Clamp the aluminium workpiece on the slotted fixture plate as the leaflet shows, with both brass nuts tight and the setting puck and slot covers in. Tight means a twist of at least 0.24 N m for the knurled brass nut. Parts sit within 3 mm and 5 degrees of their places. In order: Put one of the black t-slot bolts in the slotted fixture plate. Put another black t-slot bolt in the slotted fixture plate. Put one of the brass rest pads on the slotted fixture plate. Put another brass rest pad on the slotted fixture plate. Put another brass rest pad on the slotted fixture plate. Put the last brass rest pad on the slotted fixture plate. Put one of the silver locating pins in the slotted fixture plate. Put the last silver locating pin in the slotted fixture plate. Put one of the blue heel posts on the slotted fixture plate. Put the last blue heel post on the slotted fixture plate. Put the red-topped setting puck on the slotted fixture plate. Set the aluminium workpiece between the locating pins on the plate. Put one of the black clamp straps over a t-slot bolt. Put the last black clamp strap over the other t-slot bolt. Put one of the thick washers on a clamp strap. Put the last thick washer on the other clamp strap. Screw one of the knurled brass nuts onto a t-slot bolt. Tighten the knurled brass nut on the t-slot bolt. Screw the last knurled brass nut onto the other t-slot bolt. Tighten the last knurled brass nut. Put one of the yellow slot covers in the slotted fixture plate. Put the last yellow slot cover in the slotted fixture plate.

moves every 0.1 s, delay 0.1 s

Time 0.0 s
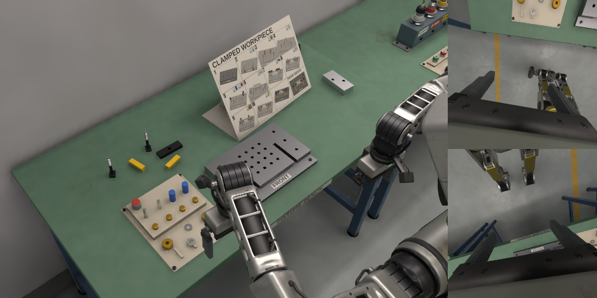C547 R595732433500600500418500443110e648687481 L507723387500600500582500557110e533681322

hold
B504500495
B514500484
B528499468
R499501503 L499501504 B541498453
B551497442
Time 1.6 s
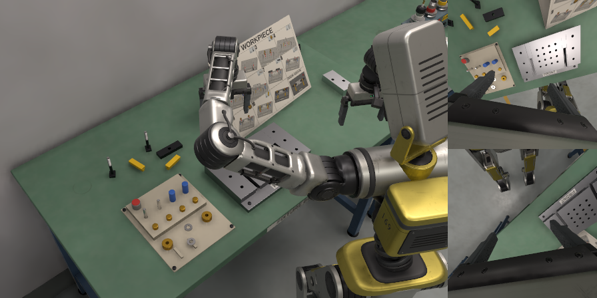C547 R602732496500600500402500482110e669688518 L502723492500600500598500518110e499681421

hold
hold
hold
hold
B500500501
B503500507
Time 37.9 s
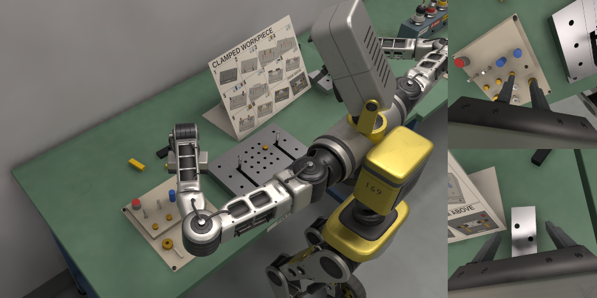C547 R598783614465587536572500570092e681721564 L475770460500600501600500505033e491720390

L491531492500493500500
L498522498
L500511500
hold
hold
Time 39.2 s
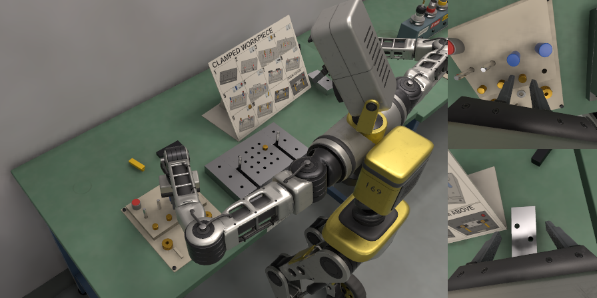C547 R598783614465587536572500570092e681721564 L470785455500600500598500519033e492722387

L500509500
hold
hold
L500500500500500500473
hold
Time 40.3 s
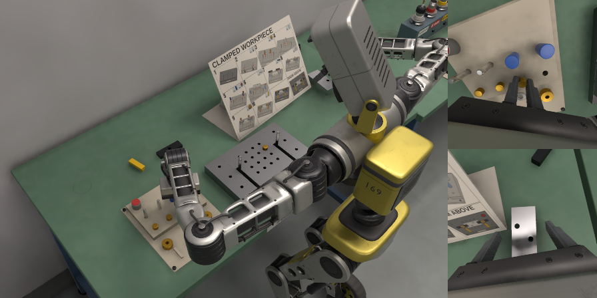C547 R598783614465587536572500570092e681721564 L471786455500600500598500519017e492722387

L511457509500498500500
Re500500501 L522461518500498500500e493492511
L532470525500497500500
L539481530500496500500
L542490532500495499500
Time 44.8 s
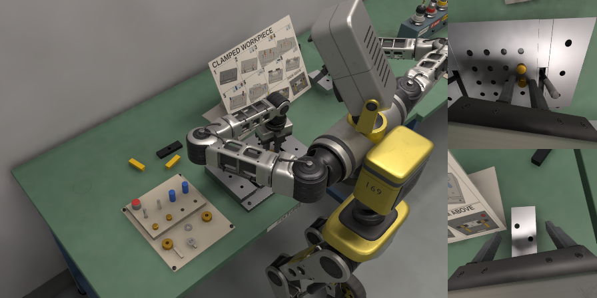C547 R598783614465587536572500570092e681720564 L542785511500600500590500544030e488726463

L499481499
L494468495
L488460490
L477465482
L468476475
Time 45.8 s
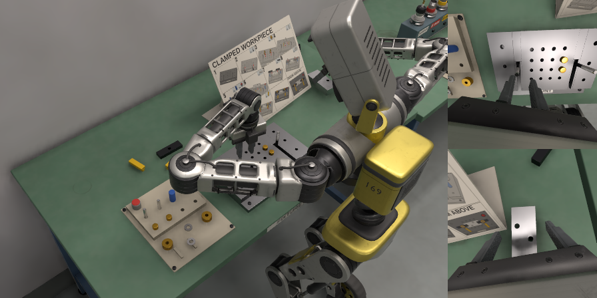C547 R598783614465587535571500570092e681720564 L516766491500600501590499544030e479717432

L459501468
L459501468
L459501468
L459501468
L458501469
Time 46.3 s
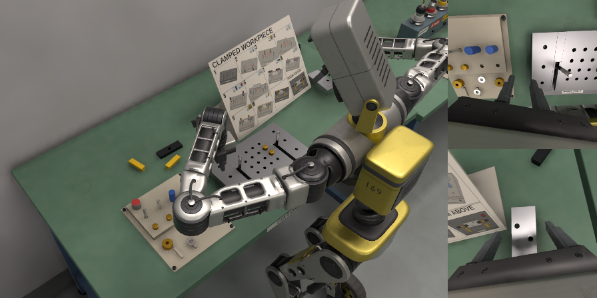C547 R598783614465587536571500570092e681720564 L493766473501600501590499544033e484718403

L458501469
L459502468
L460504468
L461509470
L466521474
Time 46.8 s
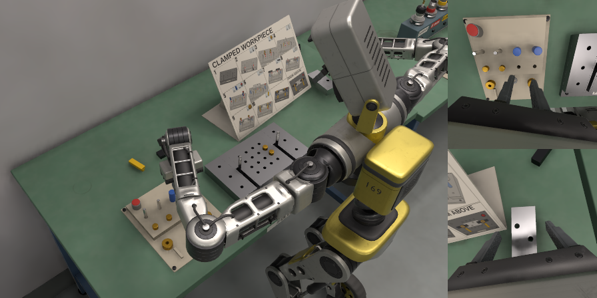C547 R598783614465587536572500570092e681720564 L471768455501600501590499544033e492719387

L473532479
L485533488
L495527496
L499516500
L500507500
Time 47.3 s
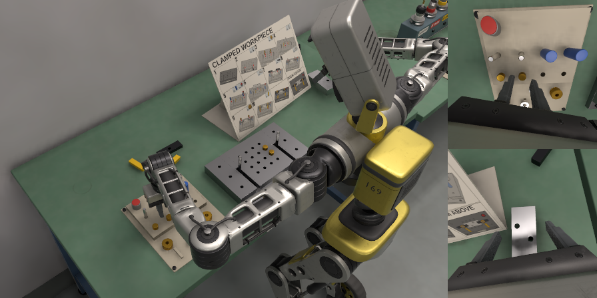C547 R598783614465587536572500570092e681720564 L461782447501600500590499544033e495720384

L500502500
hold
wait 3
L500504500
L500508500
L501511500
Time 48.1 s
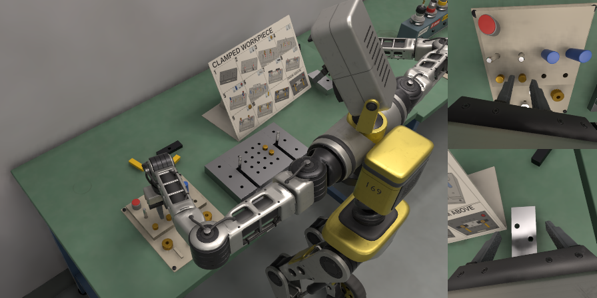C547 R598783614465587536572500570092e681720564 L461784447500600501590500544033e495721384

L501512500500500500494
L500508500
L500503500
L500501500
L500501500500500500473
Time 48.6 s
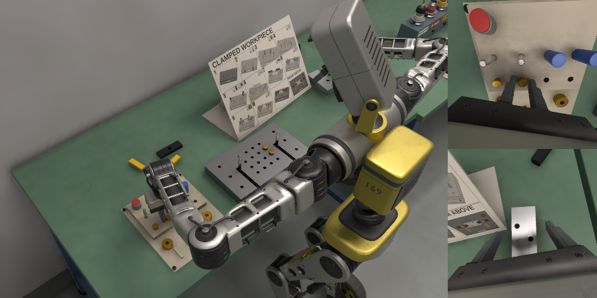C547 R598783614465587536572500570092e681720564 L461789447500600500590500544027e494721384

L500500500
hold
hold
L500498500
L500491500
L500481500
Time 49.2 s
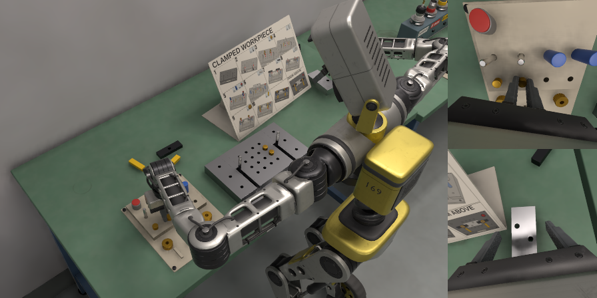C547 R598783614465587536572500570092e681720564 L461788447500600500590500544017e494721384

L502467502
L505457505
L513457512499501500500
L522463520499503500500
Re500501500 L530475527500504500500e490494515
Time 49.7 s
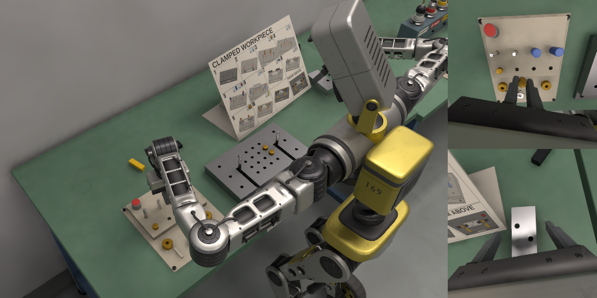C547 R598783614465587536572500570092e681720564 L465768451500600500590500543017e494719384

L535486532500505500500
L537492535500505500500
L538495535500505499500
L537496535500505499500
L538497535500505499500
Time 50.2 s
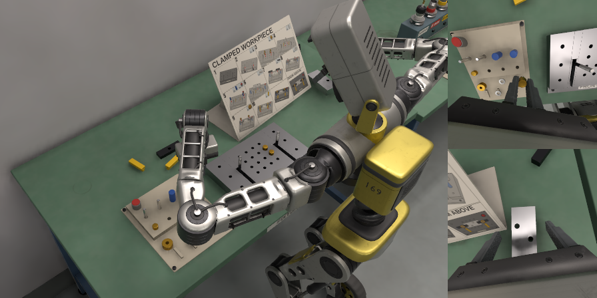C547 R598783614465587536572500570092e681721564 L487761471499600500594501533017e485717400

L538496535501504499500e487495538
L537496535501504500500e489492541
L537496534500505500500
L538498534500505500500
L536505534501505500500
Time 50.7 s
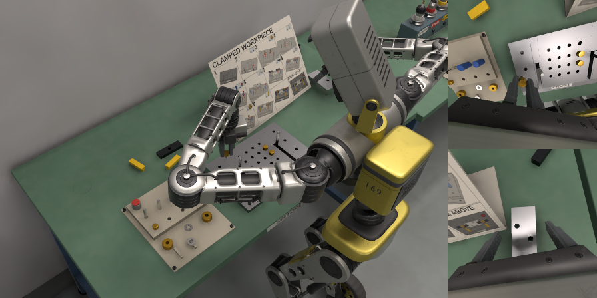C547 R598783614465587536572500570092e681720564 L506760489500600499597501526017e480714420

L533515532501505499500
L525530523500503499500
L516540515500502500500e502515522
L508538507
L502529502
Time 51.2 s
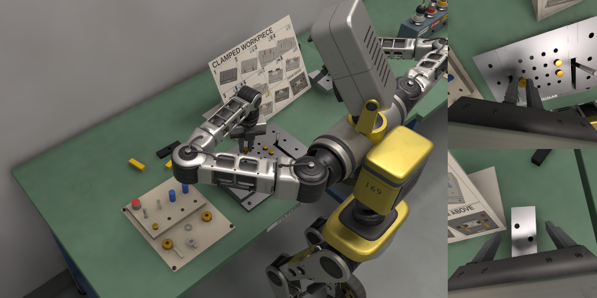C547 R598783614465587536572500570092e681720564 L519774502500600499598500519017e480719441

L500516500
L499506499
L500501499
hold
hold
hold
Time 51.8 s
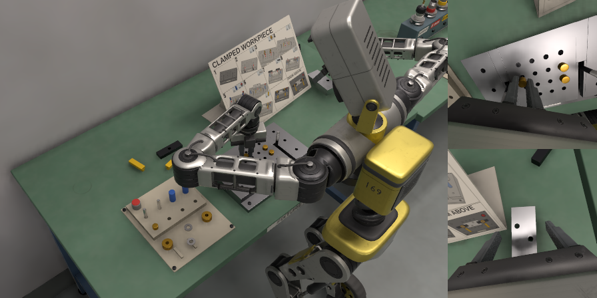C547 R598783614465587536572500570092e681721564 L520780502500600500598500519017e480723442

hold
L500501500
L500503500
L500505500
L500505500
L500504500
L500504500
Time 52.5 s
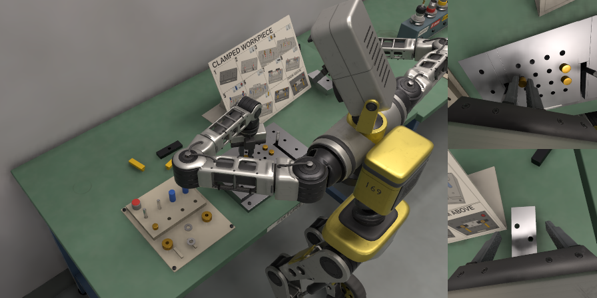C547 R598783614465587536572500570092e681721564 L520782502500600500598500519017e480724442

L500505500
L500505500
L500505500
L500505500
L500503500
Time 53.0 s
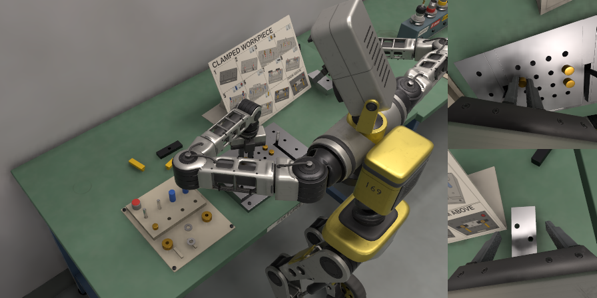C547 R598783614465587536572500570092e681721564 L520785502500600500598500519017e480725442

L500501500
hold
hold
L500501500500500500513
hold
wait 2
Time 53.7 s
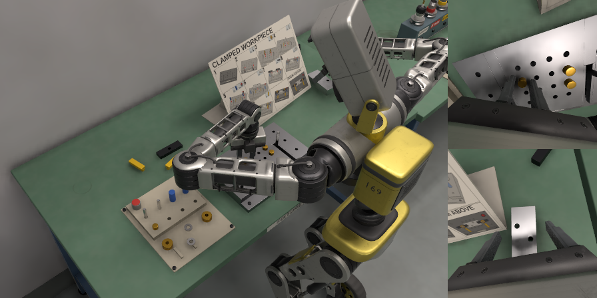C547 R598783614465587536572500570092e681721564 L520785502500600500598500519030e480726442

L500495500
L500486500
L499472499
L496460496500499500500
L489457490500497500500
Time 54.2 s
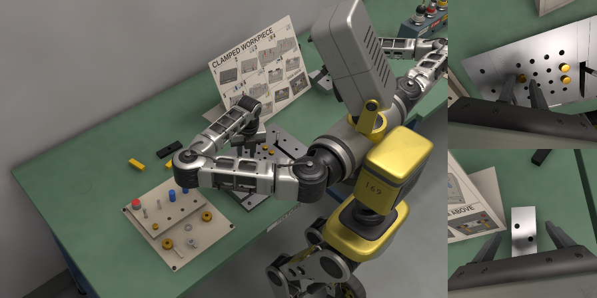C547 R598783614465587536572500570092e681721564 L519776502500600500598500519030e480720440

L478464480500495500500
L469478471500493500500e498488456
L464493467500492500500
L461502465499492500500
L461506465499492500500
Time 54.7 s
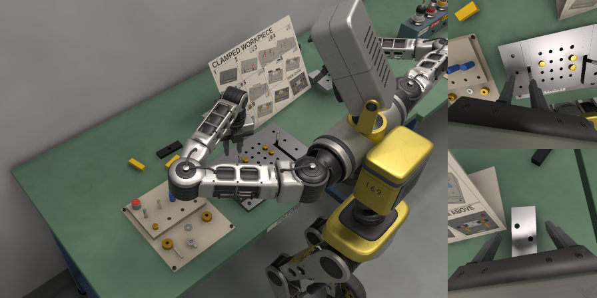C547 R598783614465587536571500570092e681721564 L507763490500600501595500530030e479715423

L461507465500492500503
L461507465500491500500
L461507465499491500500
L461507465499492500500
L461507465500492501500
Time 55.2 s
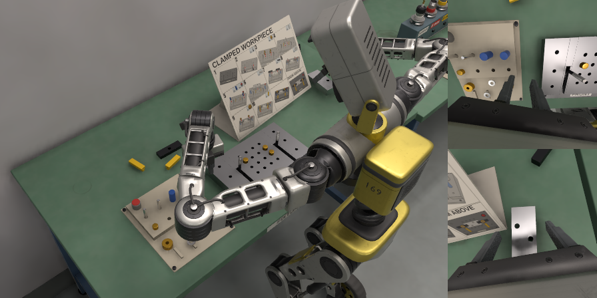C547 R598783614465587536571500570092e681721564 L485767470500600500589499545033e486719398

L461507465500491501500
L461507465500491500500
L461507465500491500500
L462511466499492501500
L464518468499492501500
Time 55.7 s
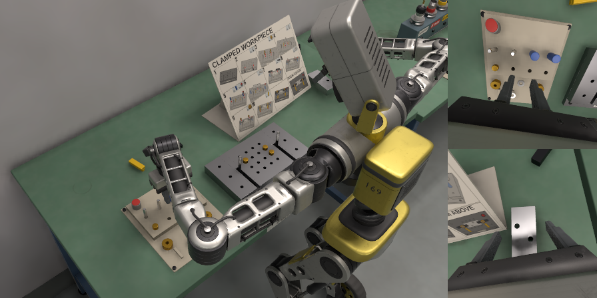C547 R598783614465587536572500570092e681721564 L463771450501600501581499559033e494719385

L473524475500494500500
L486526486500497500500
L495521495500499501500
L498511500
hold
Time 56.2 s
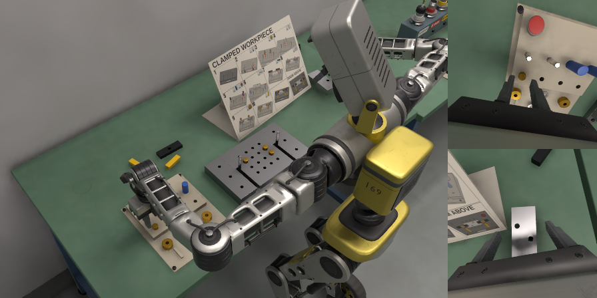C547 R598783614465587536572500570092e681721564 L452782439500600500575500566033e496720382

L501501500
hold
hold
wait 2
L500504500
L500508500
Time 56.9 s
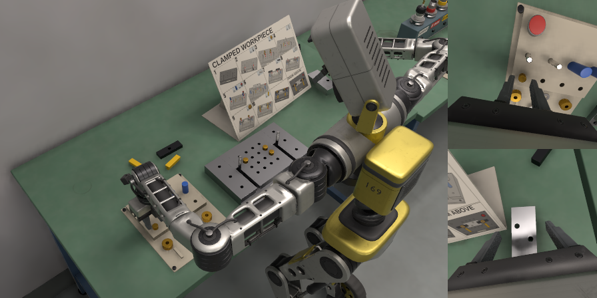C547 R598783614465587536572500570092e681721564 L452783439500600500575500566033e496720382

L500511500
L500512500500500500494
L500508500
L500503500
hold
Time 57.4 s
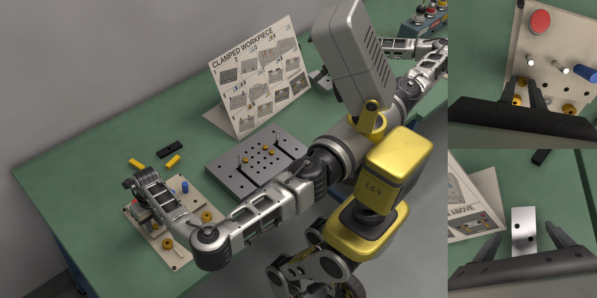C547 R598783614465587536572500570092e681721564 L452788439500600500575500566027e495721383

L500500500500500500473
hold
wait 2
L500499500
L500491500
L501480500
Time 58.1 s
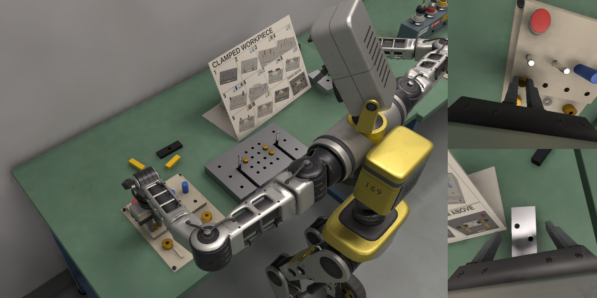C547 R598783614465587536572500570092e681721564 L452789439500600500575500566017e495721383

L503467502
L507458505500499500500
L516459513500498500500
L525465520500497500500
L533476526500497499500
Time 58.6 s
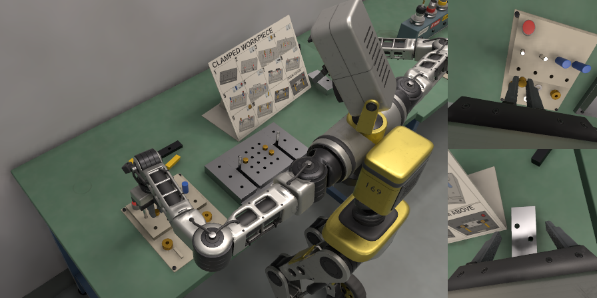C547 R598783614465587536572500570092e681721564 L455771442499600500574500567017e496719382

L538487529499496499500
Re500500500 L540494531500496499500e490496514
L541496532500496500500
L541495532500496500500
L541496531500496499500
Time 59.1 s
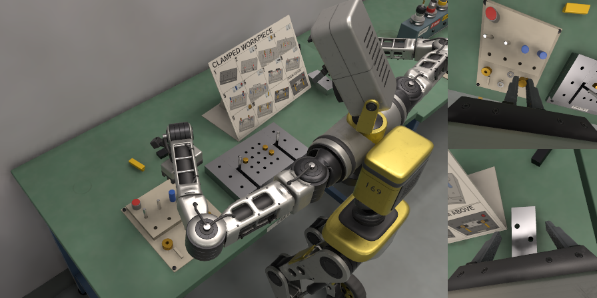C547 R598783614465587536572500570092e681721564 L476763458499600500569501572017e491718388

L540497531501496499500
L540497532501496499500
L540496532500496499500e485494538
L541496531500495500500e487491543
L541496531500495500500e489492546
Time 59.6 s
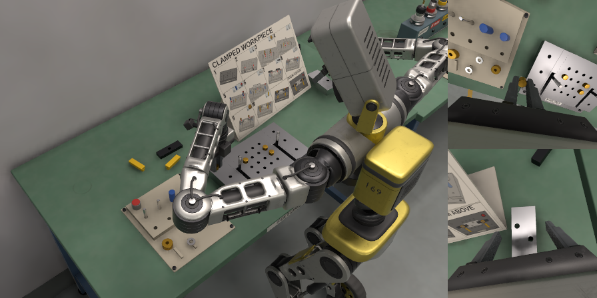C547 R598783614465587536572500570092e681721564 L498761476500600500564500577017e483716406

L540497532500496499500e492493549
L539505531501496499500
L536515528501496500500
L527529521500497500500
L517540514
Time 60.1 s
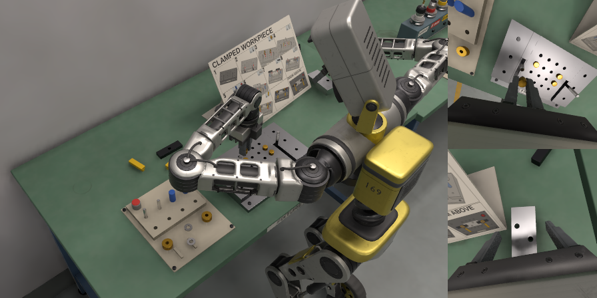C547 R598783614465587536572500570092e681721564 L520763493500600500557500582017e479714433

L508538506
L502529501
L500516500
L499506500
hold
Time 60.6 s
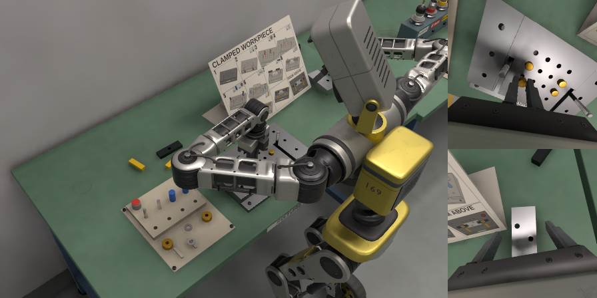C547 R598783614465587536572500570092e681721564 L525779496500600500556500583017e480722440

L500501500
hold
L500500500
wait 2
L500501500
L500503499
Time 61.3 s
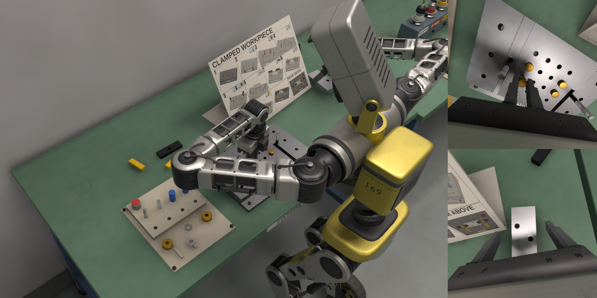C547 R598783614465587536572500570092e681721564 L524780496500600500556500583017e480723440

L501504499
L501504500
L500504500
L500505500
L500505500
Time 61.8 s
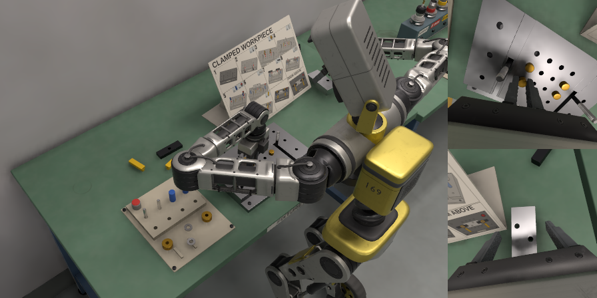C547 R598783614465587536572500570092e681721564 L525782496500600500556500583017e480724440

L500504500
L500504500
L500505500
L500504500
hold
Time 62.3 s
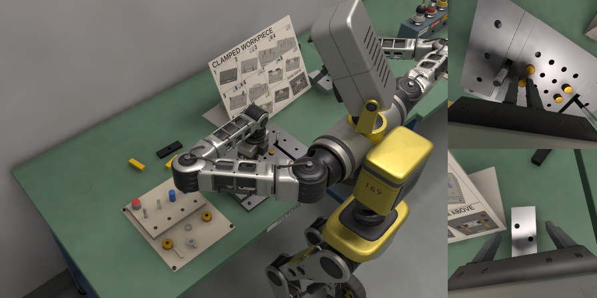C547 R598783614465587536572500570092e681721564 L525785496500600500556500583017e480725440

hold
L500501500500500500513
hold
hold
hold
L500494500
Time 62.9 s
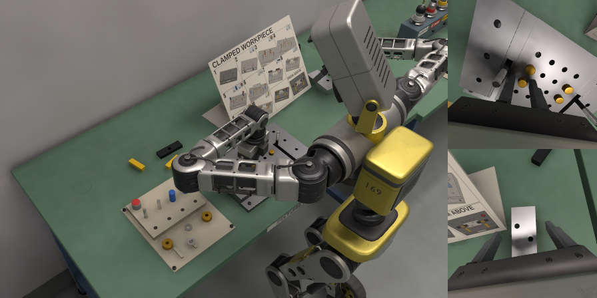C547 R598783614465587536572500570092e681721564 L525785496500600500556500583030e480726440

L500485500
L499472499e499481499
L497458498
L489453494
L477458487500502500500
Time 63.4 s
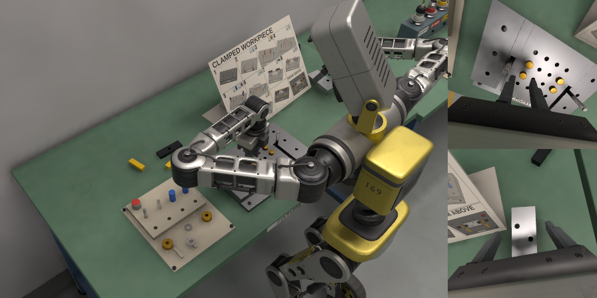C547 R598783614465587536572500570092e681721564 L524773496500600500556500583030e480718439

L465471480500503500500
L458487475500504500500
L454498473500505500500
L452502473499504500500
L452503473499504500500
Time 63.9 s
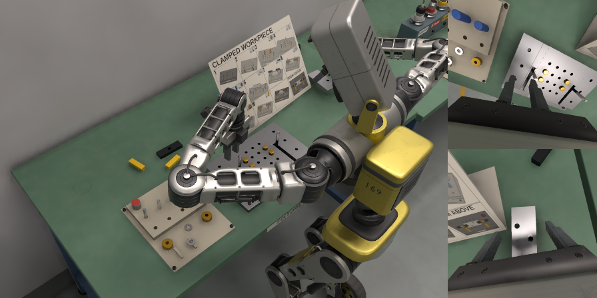C547 R598783614465587535571500570092e681721564 L505760484500600501561499579030e480715417

L453504473500505500500
L453504472500505501500
L453503472500504501500
L453503473500504500497
L453503473499504501500
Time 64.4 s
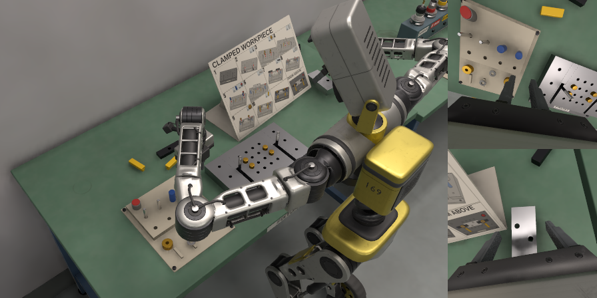C547 R598783614465587536571500570092e681721564 L479762469500600501567499574030e486718398

L453503473499505501500
L453504473500505500500e505499492
L454509474500504501500e504499495
L456517476500504501500e501502499
L466523482500503501500e498504501
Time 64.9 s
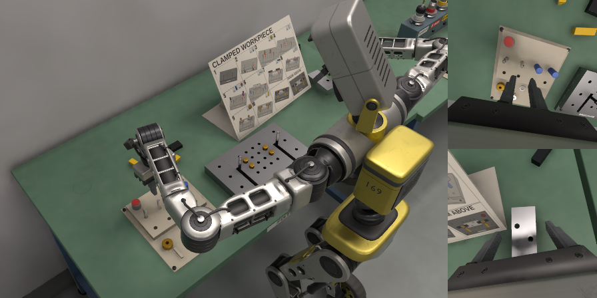C547 R598783614465587536571500570092e681720564 L453765454501600500573499568027e489718392

L482527490e499504500
L494522497500501501500e500503501
L498511500
L500504501
hold
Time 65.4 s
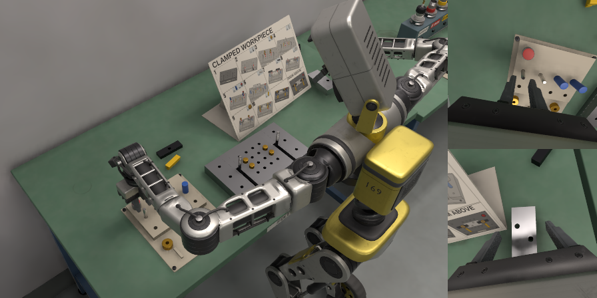C547 R598783614465587536572500570092e681720564 L443775448500600500575500566027e489720392

L500500500
hold
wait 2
L500506501
L500513501
L501518500
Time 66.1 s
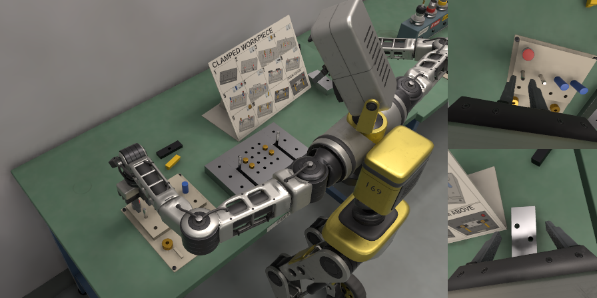C547 R598783614465587536572500570092e681720564 L443777448500600500575500566027e489720392

L501518500500500500492
L500511500
L500505500
hold
hold
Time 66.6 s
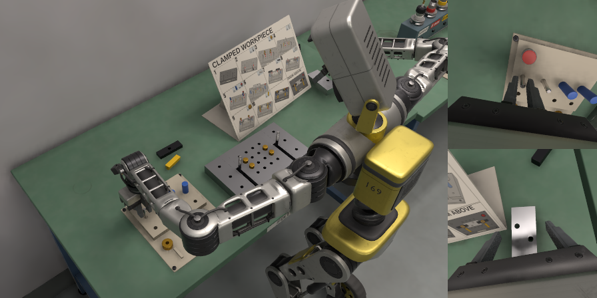C547 R598783614465587536572500570092e681720564 L443784448500600500575500566019e489721392

L500499501500500500481
hold
L500500500
hold
L500498500
L500491500
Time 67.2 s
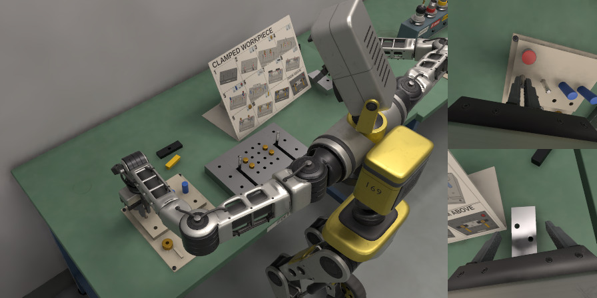C547 R598783614465587536572500570092e681720564 L443784448500600500575500566009e489721392

L500481500
L501468501
L504457502500501500500
L513455507499505500500
L522460513499508499500
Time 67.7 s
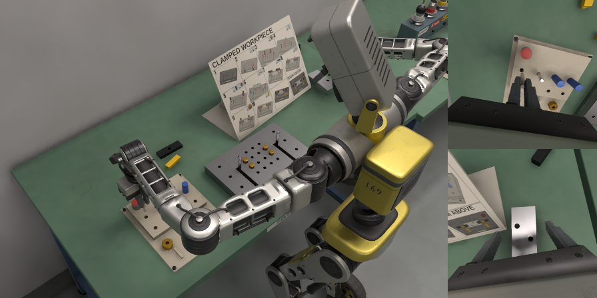C547 R598783614465587536572500570092e681720564 L444770449499600501576500565009e489719392

L532473520500511499500
L539485524500513500500
L542492525500514500500e498495506
L543497526500515499500e496495508
L544499526500515499500e494497512
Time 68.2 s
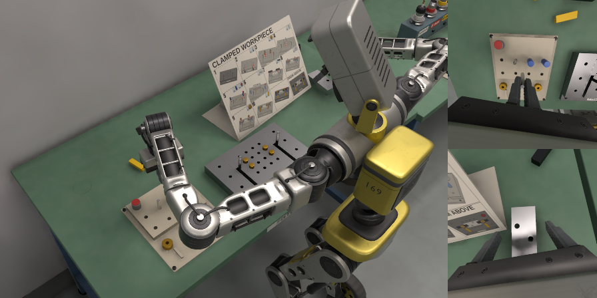C547 R598783614465587536572500570092e681720564 L462757460499600500588501548009e488717394

L544499527500515499500e492499517
L544498527500515499500e491498520
L544499526500515500500e491495523
L544499526501515500500
L543498526501515499500
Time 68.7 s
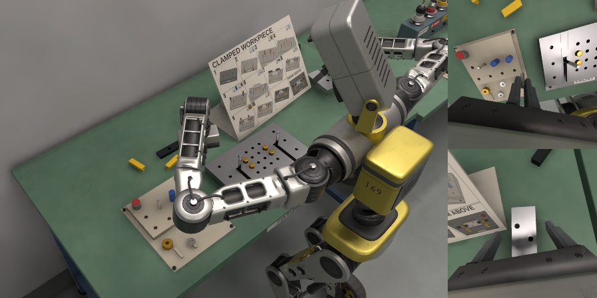C547 R598783614465587536572500570092e681720564 L486756474499600499598501520009e484715404

L543498526500515499500
L544499527500516500500
L544499527500515500500
L543500526500515499500
L542505525500515499500e502495546
